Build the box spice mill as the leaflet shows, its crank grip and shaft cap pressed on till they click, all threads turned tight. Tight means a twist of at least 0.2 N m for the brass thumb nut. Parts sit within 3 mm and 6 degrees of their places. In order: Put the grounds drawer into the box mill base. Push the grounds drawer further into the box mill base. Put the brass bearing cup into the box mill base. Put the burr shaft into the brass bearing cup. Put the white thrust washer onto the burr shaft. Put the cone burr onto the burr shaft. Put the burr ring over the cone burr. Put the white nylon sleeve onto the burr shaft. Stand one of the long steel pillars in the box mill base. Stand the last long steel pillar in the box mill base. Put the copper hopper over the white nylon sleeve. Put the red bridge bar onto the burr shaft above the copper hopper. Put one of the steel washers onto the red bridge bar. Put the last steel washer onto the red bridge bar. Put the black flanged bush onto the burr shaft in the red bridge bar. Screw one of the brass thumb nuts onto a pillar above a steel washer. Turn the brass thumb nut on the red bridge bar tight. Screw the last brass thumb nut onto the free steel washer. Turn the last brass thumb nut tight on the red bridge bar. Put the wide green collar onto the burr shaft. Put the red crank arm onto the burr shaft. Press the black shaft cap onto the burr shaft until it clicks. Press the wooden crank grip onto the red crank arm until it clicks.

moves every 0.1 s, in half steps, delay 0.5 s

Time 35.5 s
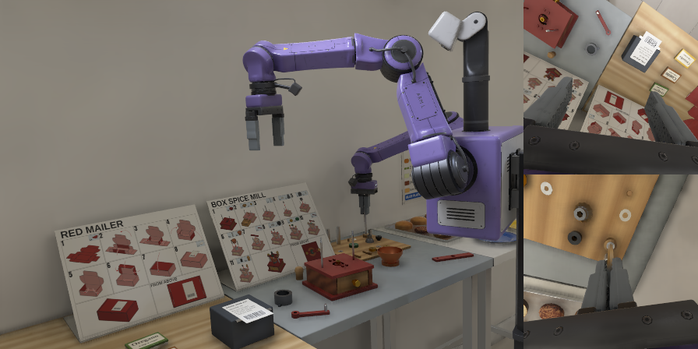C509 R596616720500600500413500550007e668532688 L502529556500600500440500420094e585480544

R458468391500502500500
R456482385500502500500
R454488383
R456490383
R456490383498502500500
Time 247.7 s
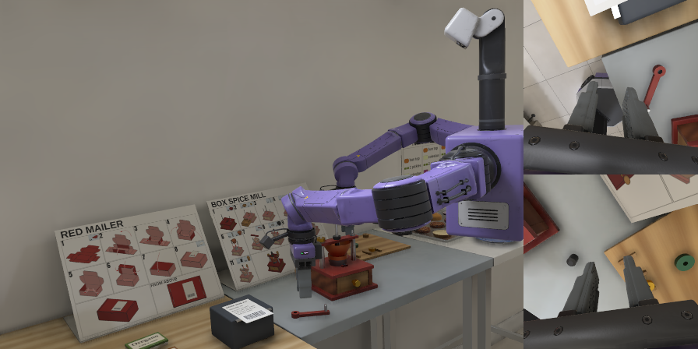C509 R569616655500600500482500598034e642531677 L519617530500600500494500600034e559548458

R526530524500490498500
R508510508
hold
hold
hold
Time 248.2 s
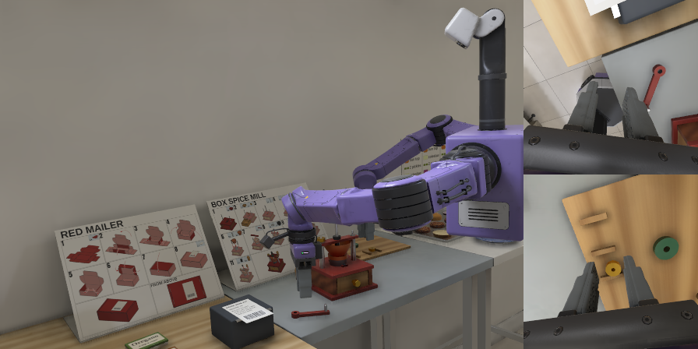C509 R587628671499600500455500589034e660534684 L519617530500600500494500600034e559548458

R504516496502502500500
R506532492502504500500
R506544492
R502540498
R502526500
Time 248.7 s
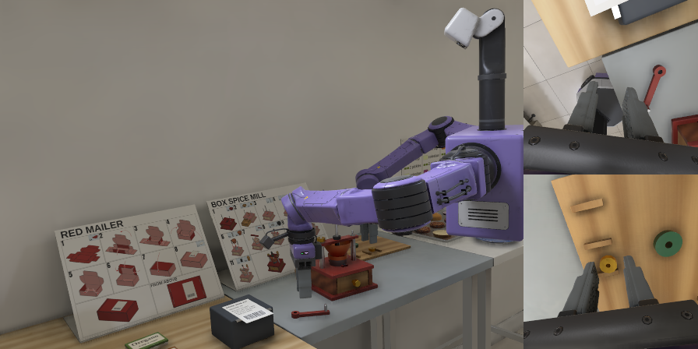C509 R589631673500600500453500588034e662536685 L519617530500600500494500600034e559548458

hold
R500502500
hold
hold
R500500500500500500466
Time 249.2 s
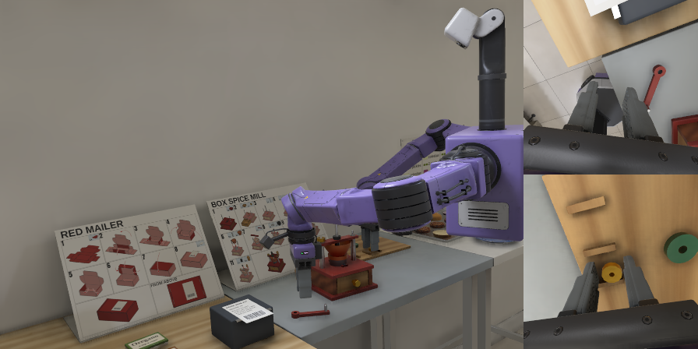C509 R590638672500600501454500589034e661539685 L519617530500600500494500600034e559548458

hold
hold
hold
R500482500
R500448498500496500500
R492422482500484500500
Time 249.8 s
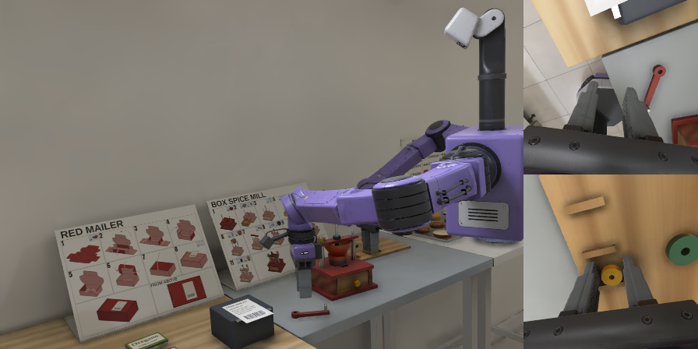C509 R590639672500600501454500589024e660539685 L519617530500600500494500600034e559548458

R481414452500466500500
R471422427500448498500
R462432413500434498500
R460442409500426498500
R462448411500422500500
R464450415498422500500
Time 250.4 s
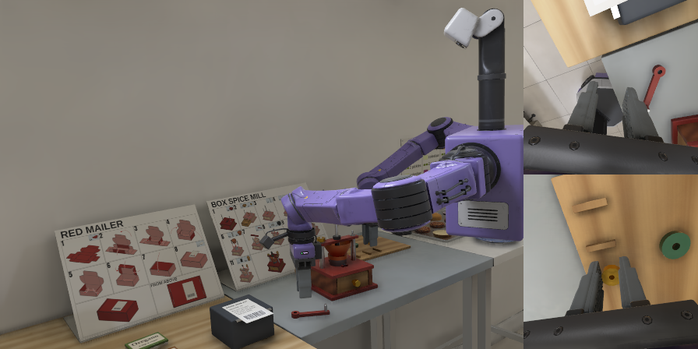C509 R590631672500600501451499587024e662536685 L519617530500600500494500600034e559548458

R467454417498422500500
R467454419498422500500
R467454419500422500500
R465454419500422500500
R464452415500422500500
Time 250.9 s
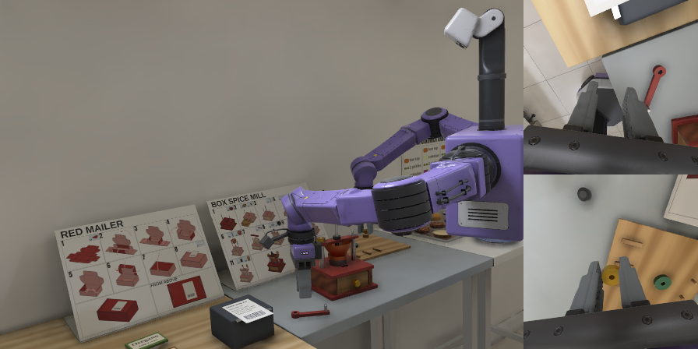C509 R582616653500600501414499552024e653526680 L519617530500600500494500600034e559548458

R462450411498424500500
R460448407498426500500
R462456407498434500500
R464474413500446500500
R475490434500464500500
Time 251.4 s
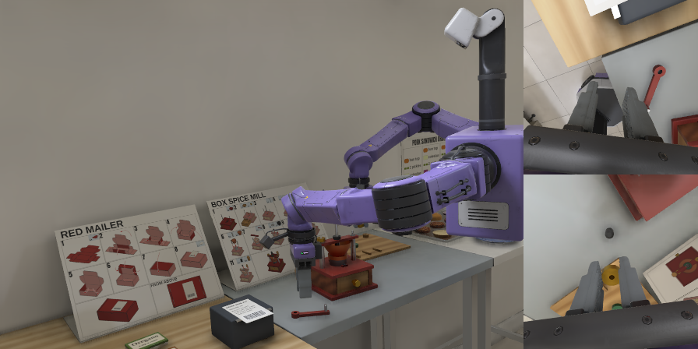C509 R574605633500600501400500491024e641520673 L519617530500600500494500600034e559548458

R485498466500482502500
R496498490498494502500
hold
R502500502
hold
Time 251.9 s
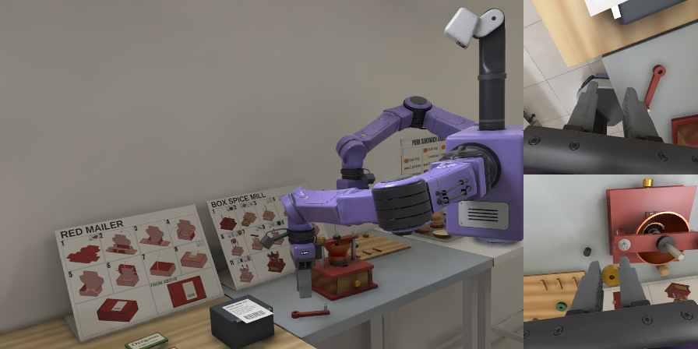C509 R565594612500600500420500439024e629516661 L519617530500600500494500600034e559548458

R500502498
R502506498
R504510498
R504510500
R504510498
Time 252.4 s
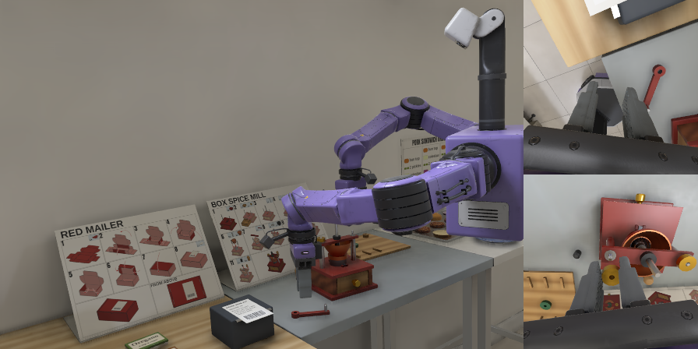C509 R563594608499600500426499433024e626516658 L519617531500600500494500600034e559548458

R504510498
R504512496
R504510498
R504510498
R502510500
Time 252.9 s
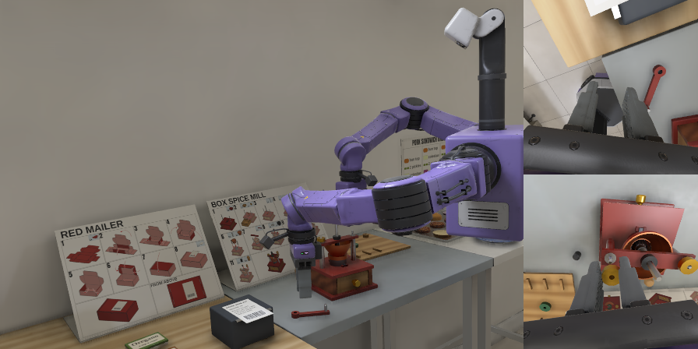C509 R563596607499600500426500433024e626517658 L519617530500600500494500600034e559548458

R500510500
R500508500
R500506500
R500504500
R500504500
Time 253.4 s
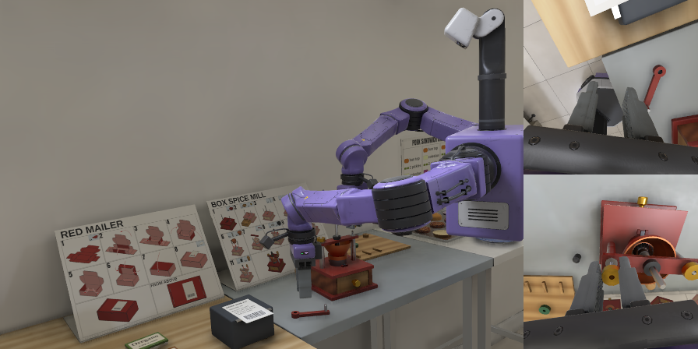C509 R564598607499600500426500433024e626518659 L519617530500600500494500600034e559548458

R500506500
R502508500
R502508500
R500508502
R500508502
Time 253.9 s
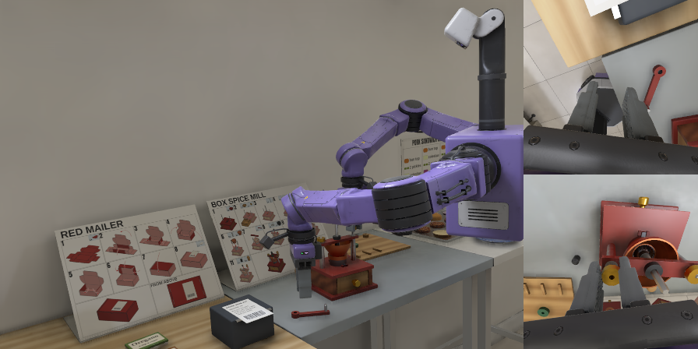C509 R564600607499600500426500433024e625519659 L519617530500600500494500600034e559548458

R500506500
hold
hold
R498502498500544500500
R494502498500588500500
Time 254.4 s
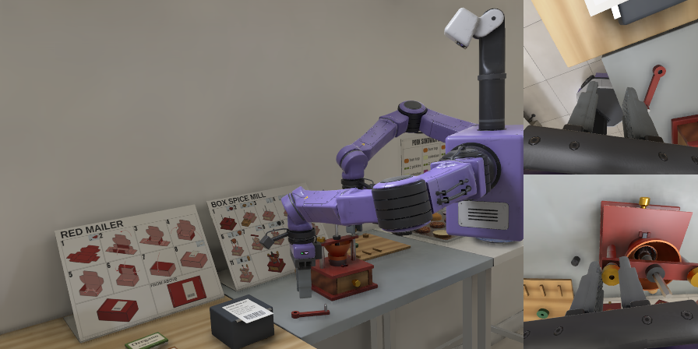C509 R564602607500600500426500433024e625520659 L519617530500600500494500600034e559548458

R492502496500616500500
R490502498500620500500
R490502500500622500500
R490502502500624500500
R490502502500624500500
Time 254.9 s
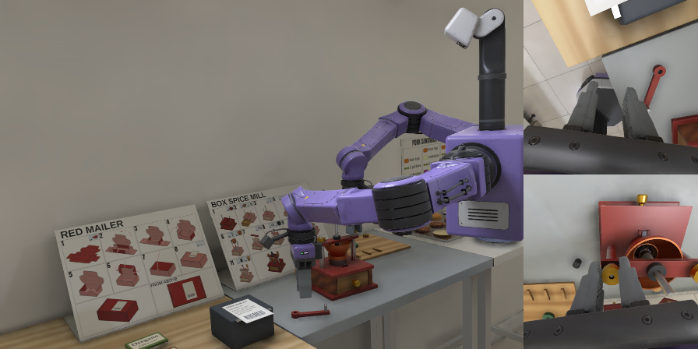C509 R564602607499600500416500445023e625520659 L519617530500600500494500600034e559548458

R490502504500624500500e496500496
R492502506500622500500
R492502506500622500500
R494502508500622500500
R494502508500624500500
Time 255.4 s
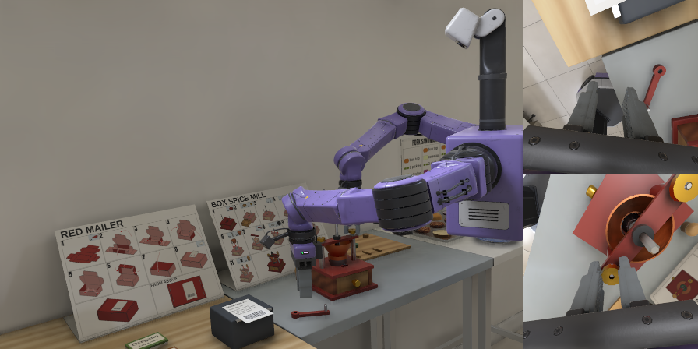C509 R562602607500600500407500538023e623521658 L519617530500600500494500600034e559548458

R496502510500624500500
R498502510500624500500
R498502510502622500500
R500502510502622500500
R502502508502622500500
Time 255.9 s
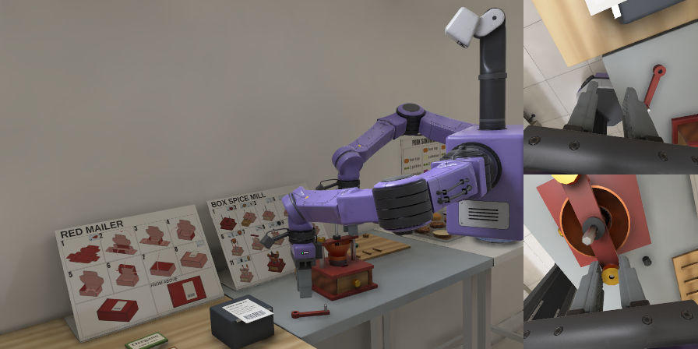C509 R561602608500600500480500598023e623522658 L519617530500600500494500600034e559548458

R504502508502624500500
R504502506502624500500
R506502506502624500500
R506502504502624500500e504500504
R506502502502624500500
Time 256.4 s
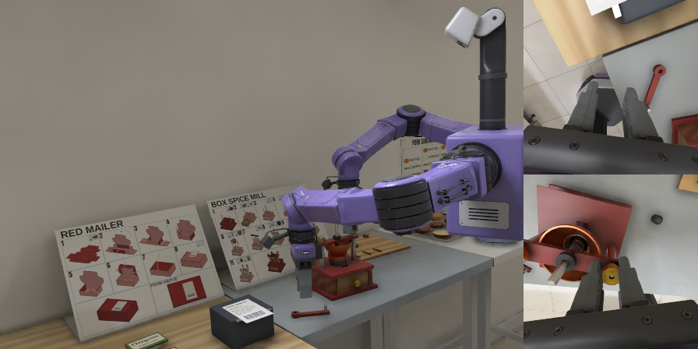C509 R562602609501600500570500571023e624523659 L519617530500600500494500600034e559548458

R506502500502622500500
R506502500500616500500
R504502500500580500500
hold
hold
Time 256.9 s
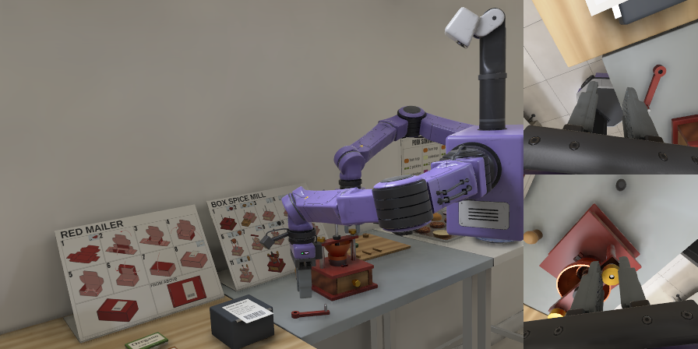C509 R563602610500600500598500481023e625524661 L519617530500600500494500600034e559548458

hold
R500502502500458500510
R500502502500414500500
R498500500500384500500
R498498500500380500500
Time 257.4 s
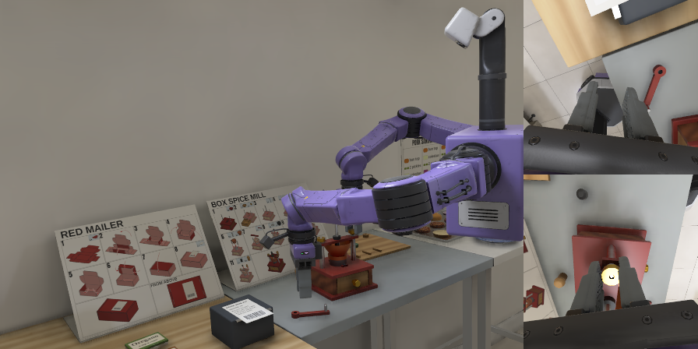C509 R564602609500600500568500426023e626524662 L519617530500600500494500600034e559548458

R498498498500378500500
R500500498500378500500
R500500498500378500500
R500500500500378500500
R500500500500378500500
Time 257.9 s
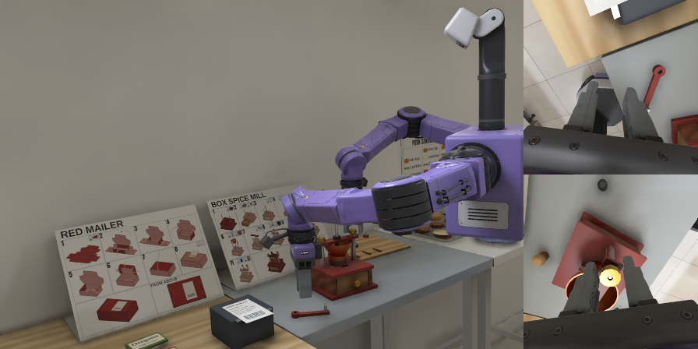C509 R564603610500600500596500470033e625524662 L519617530500600500494500600034e559548458

R502500498500378500500
R504500498500378500500
R502500498500378500500
R500500500500378500500
R498500500500378500500
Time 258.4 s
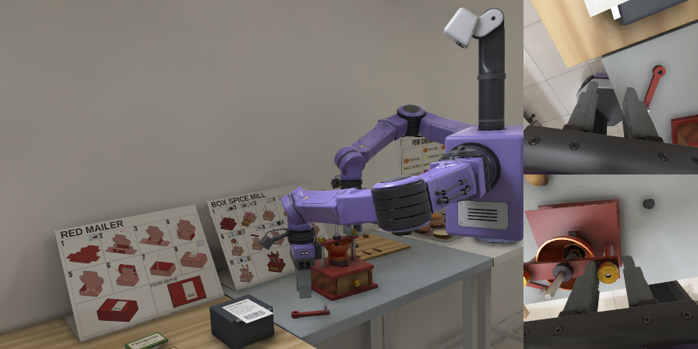C509 R563603609500600500578500563033e625523661 L518617530500600500494500600034e559548458

R498500500500378500500
R498498498500380500500
R500498498500380500500
R500500500500378500500
R500500500500378500500
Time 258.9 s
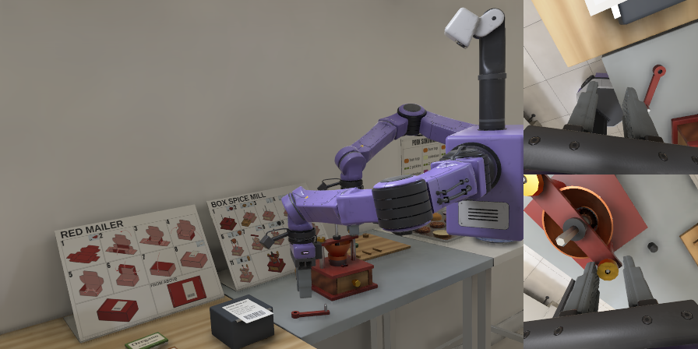C509 R563603609500600500491500600033e625522660 L519617530500600500494500600034e559548458

R498500500500378498500
R498500498500378498500
R500500498500378500500
R500500498498378500500
R500500500500386500500
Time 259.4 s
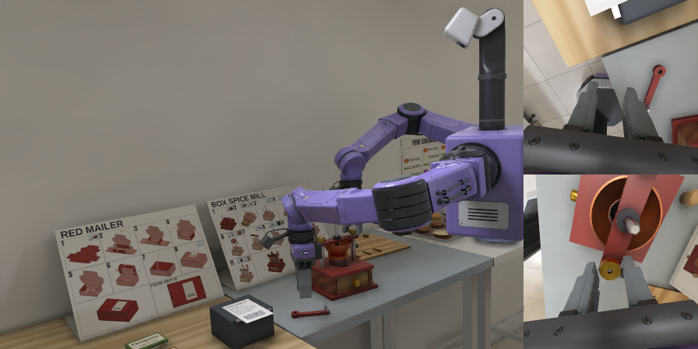C509 R563603609500600500412499548033e625521659 L519617530500600500494500600034e559548458

R500500500500422500500
hold
hold
hold
R500500500500500500467
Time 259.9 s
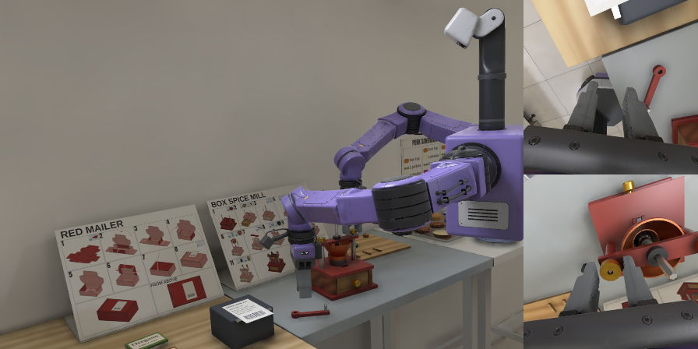C509 R563603608500600500412500453033e624521659 L519617530500600500494500600034e559548458

hold
hold
hold
R500500500500508500500
R500500500500544500500
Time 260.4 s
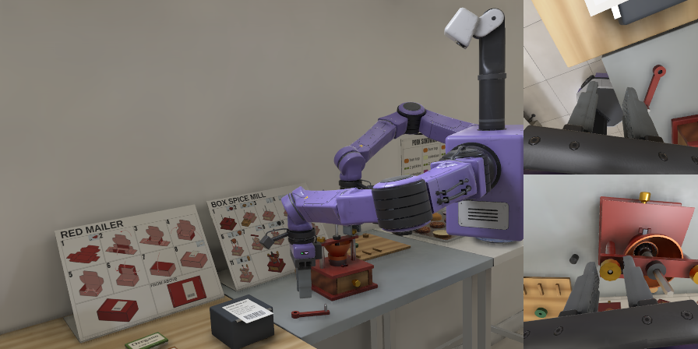C509 R563603608500600500426500433033e624521659 L519617530500600500494500600034e559548458

R500500500500588500500e500494496
R500500500500616500500
R500500500500624500500
R500500500500624500500
R498500500500624500500
R498500500500626500500
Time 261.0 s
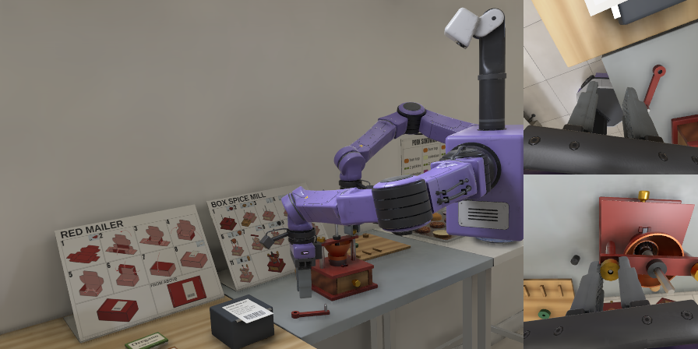C509 R563603608500600500420500440023e624521659 L519617530500600500494500600034e559548458

R498500500500626500500
R498500500500626500500
R498500500500624500500
R496500500500624500500
R496500500500626500500
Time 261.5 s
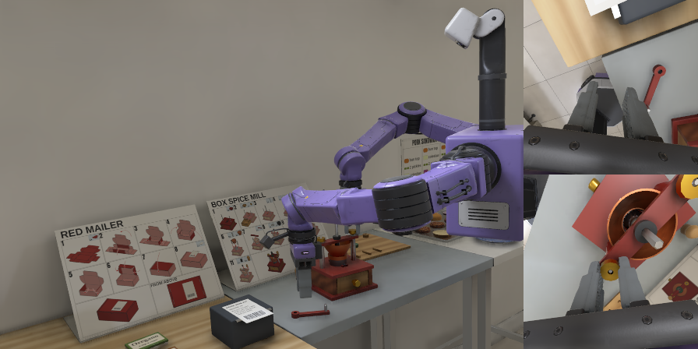C509 R563603608500600500405500531023e624520659 L519617530500600500494500600034e559548458

R496500502500626500500
R496500502500626500500
R496500502500626500500
R496500502500626500500
R496500502502626500500
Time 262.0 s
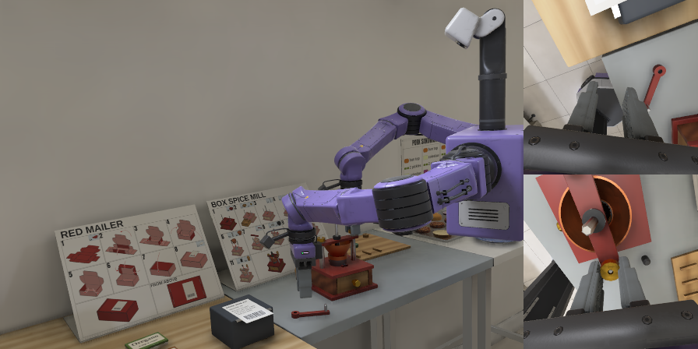C509 R563603608500600500476500597023e624521659 L519617530500600500494500600034e559548458

R496500504502624500500e500498498
R498500504500624500500
R498500504500626500500
R498500504502626500500
R498500504502626500500
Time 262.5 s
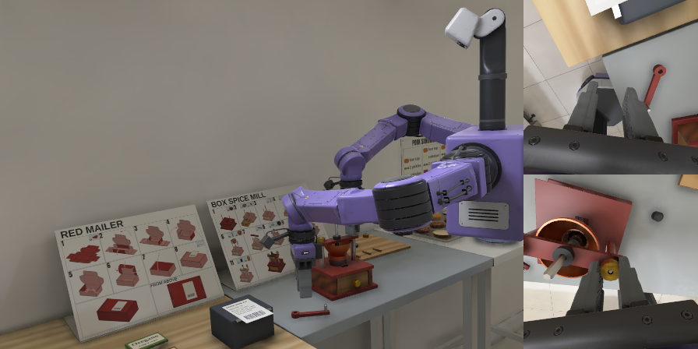C509 R563603608500600500569500572023e624523660 L519617530500600500494500600034e559548458

R498500504500626500500
R500500504500618500500
R500500504500580500500
R500500504500538500500
hold
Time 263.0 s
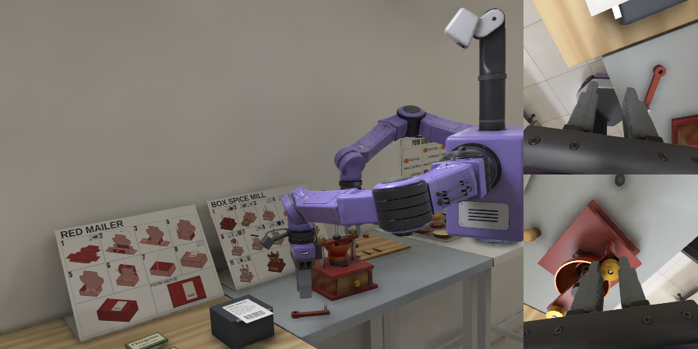C509 R563603608500600500598500480023e624523660 L519617530500600500494500600034e559548458

hold
hold
R500500502500456500510
R500500502500414500500
R500500502500384500500
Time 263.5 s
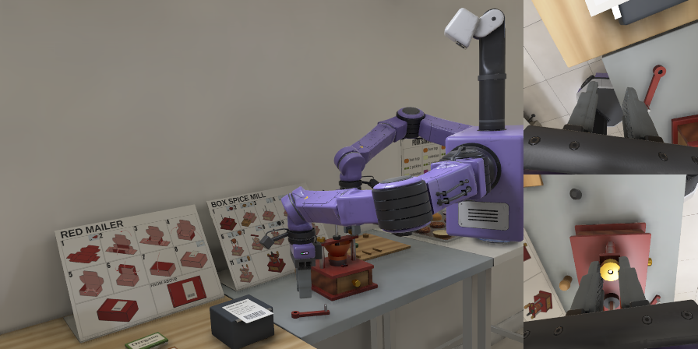C509 R563603608500600500557500418023e624525661 L519617530500600500494500600034e559548458

R500500502500380500500
R500498500500378500500
R500498500500380500500
R500500500500380500500
R500500500500380500500
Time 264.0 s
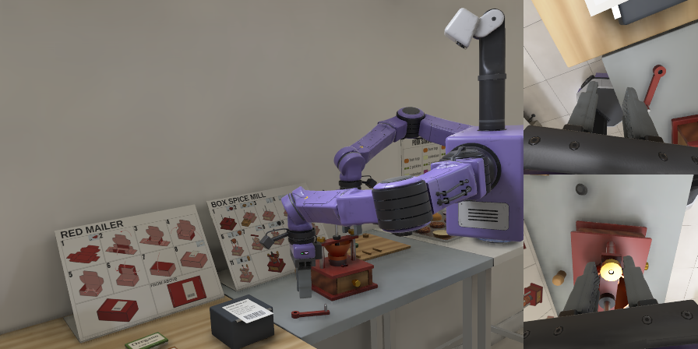C509 R563603608500600500575500433033e624525661 L519617530500600500494500600034e559548458

R500500500500380500500
R502500500500380500500
R502500500500380500500
R502500500500380500500
R500500500500380500500
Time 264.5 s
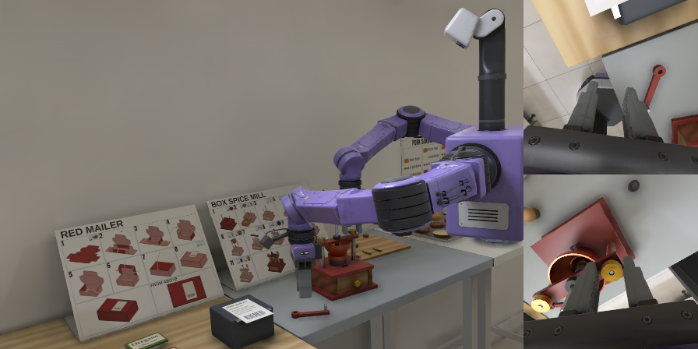C509 R563603608500600500597500524033e624523660 L519617530500600500494500600034e559548458

R500500500500378500500
R500500500498378500500
R500498500498380500500e502490498
R500500502500380500500
R500500500500380500500
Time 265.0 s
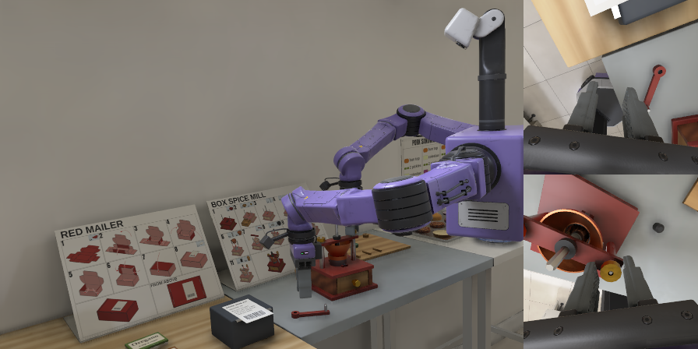C509 R563603608500600500535500594033e624522659 L519617530500600500494500600034e559548458

R500500500500380500500
R500498500498380500500
R500498502500380500500
R500500500500380500500
R500500500500380500500
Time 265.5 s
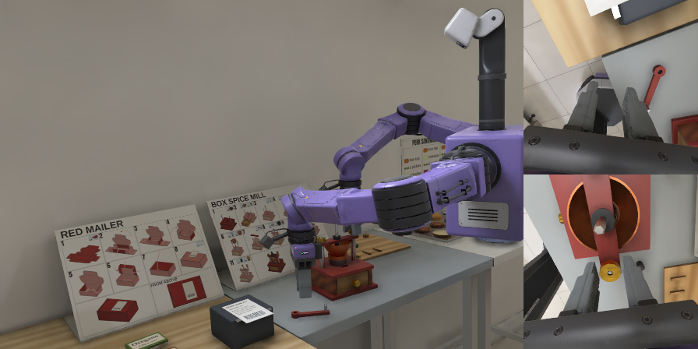C509 R563603608500600500442500582033e624521659 L519617530500600500494500600034e559548458

R500500500500386500500
R500500500500422500500
hold
hold
hold
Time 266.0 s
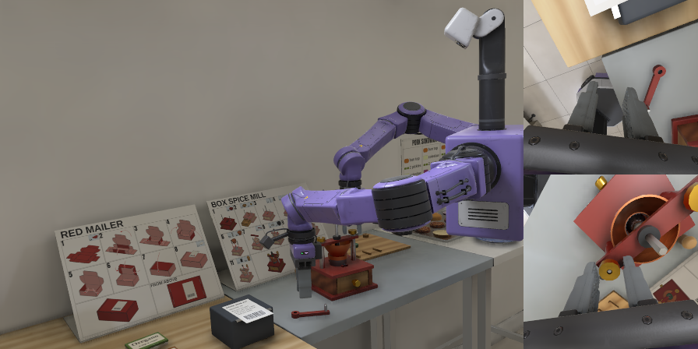C509 R563603608500600500400500499033e624520659 L519617530500600500494500600034e559548458

R502500500500500500467
hold
hold
hold
R500500500500506500500
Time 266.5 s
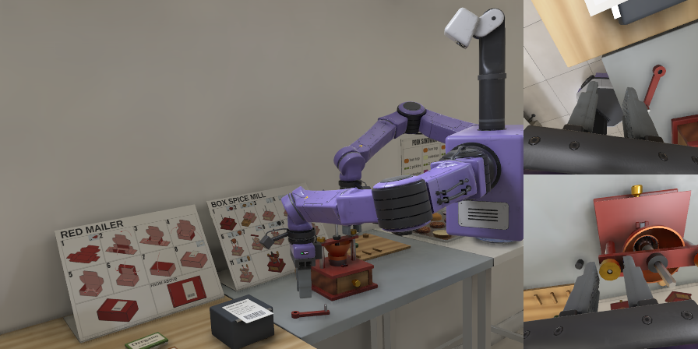C509 R563603608500600500415500447033e624520658 L519617530500600500494500600034e559548458

R500500500500542500500
R500500500500582500500
R500500500500610500500
R500500500500618500500
R498500500500618500500
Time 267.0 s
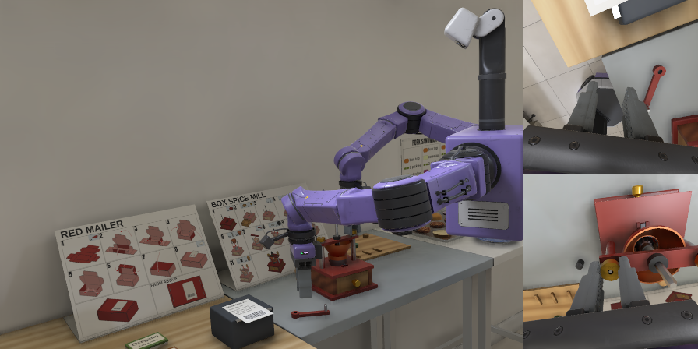C509 R563603608500600500415500447023e624520658 L519617530500600500494500600034e559548458

R498500500500618500500
R498500500500618500500e500496498
R498500500500618500500
R498500500500618500500
R498500500500618500500
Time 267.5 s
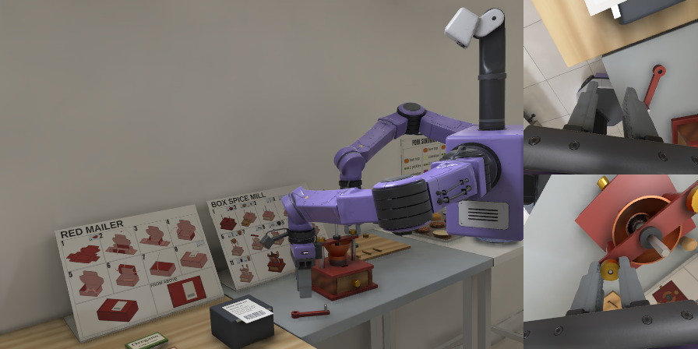C509 R563603608500600500401500516023e624521659 L519617530500600500494500600034e559548458

R498500502500620500500
R498500502502620500500
R496500502502618500500
R496500502502618500500
R496500502502618500500
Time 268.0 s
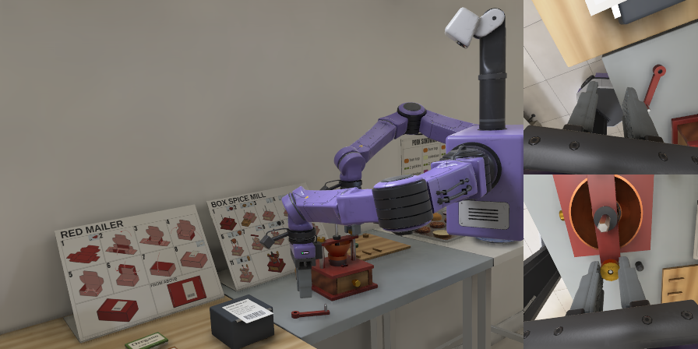C509 R563603608500600500455500589023e624521659 L519617530500600500494500600034e559548458

R498500502502620500500
R498500502502618500500
R498500502500618500500
R498500504500618500500
R498500504500620500500
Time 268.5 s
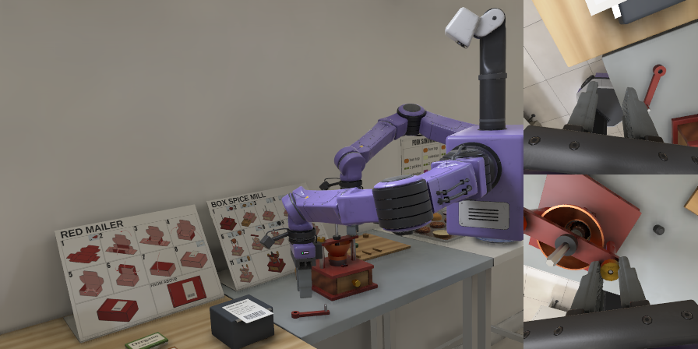C509 R563603608500600500547500588023e624522659 L519617530500600500494500600034e559548458

R498500504500620500500
R498500504502618500500e498502498
R498500504502618500500
R500500504500612500500
R500500504500576500500
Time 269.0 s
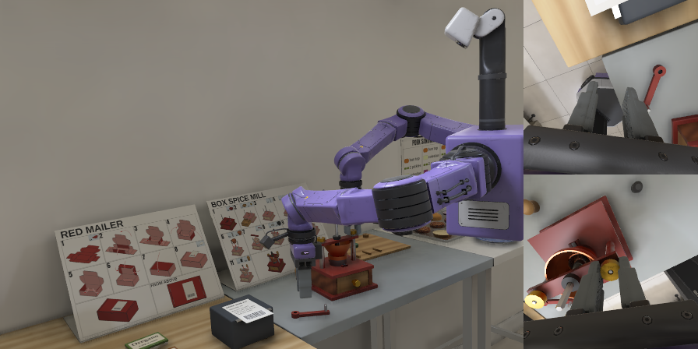C509 R563603608500600500599500512023e624523660 L519617530500600500494500600034e559548458

R500500502500536500500
hold
hold
hold
R500500502500456500510
